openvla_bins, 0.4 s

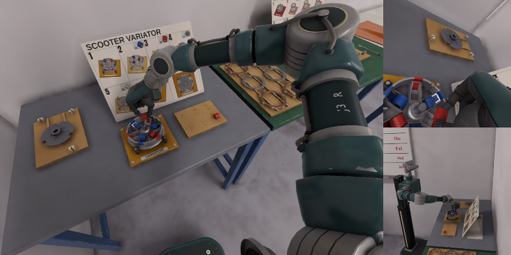R -168 -48 600, 1 60 80, -100 -4 4, 5, tips 15 32 124, 16 61 125, 6 45 63, -10 43 56, -22 42 51. Base. Camera 555, 0 -61 -80

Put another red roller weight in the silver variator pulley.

128 129 130 127 128 128 0 128 129 128 128 128 128 128 128 128 128 128 128 128 128 128 128 128 128
